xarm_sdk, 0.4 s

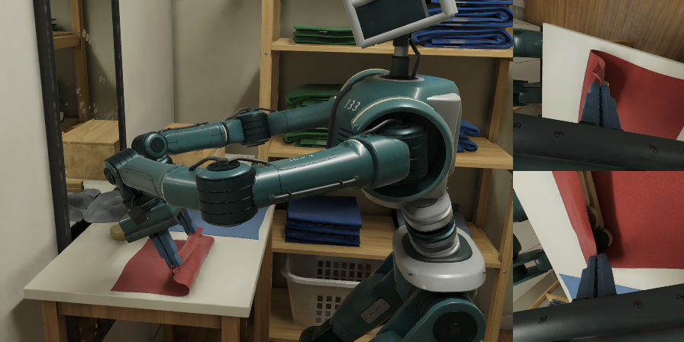R 464 19 50, -43 -2 -90, 90 1 -43, 2. L 456 192 54, -43 -1 -90, 90 0 -43, 2. Base. Camera 191 1116 542, 11 -95 -30, -99 -12 2
right.set_servo_cartesian([464.0, 18.9, 49.9, -154.8, 0.6, 90.8])
right.set_gripper_position(13)
left.set_servo_cartesian([456.2, 192.3, 54.3, -154.6, 0.3, 90.4])
left.set_gripper_position(13)
base.move(0.0, 0.0, 0.0)

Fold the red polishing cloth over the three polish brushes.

right.set_servo_cartesian([467.0, 19.6, 49.4, -154.1, 1.1, 90.8])
right.set_gripper_position(0)
left.set_servo_cartesian([458.9, 192.7, 54.0, -154.0, 0.3, 90.3])
left.set_gripper_position(0)
